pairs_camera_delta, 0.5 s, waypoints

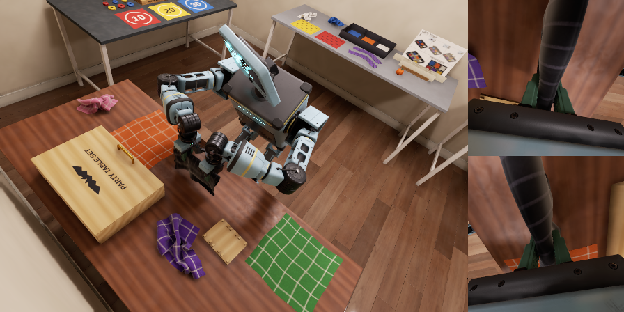R -211 1 1121, -19 61 77, -65 51 -57, 23. L -104 87 1078, -19 62 76, 64 -51 58, 23. Base. Camera 1005, 19 -62 -76

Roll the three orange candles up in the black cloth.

R: position x=-21 y=+24 z=-4 rotation rx=-0.1 ry=+0.2 rz=+0.2 grip=-5 | L: position x=-20 y=+23 z=-4 rotation rx=+0.1 ry=+0.0 rz=+0.1 grip=-5
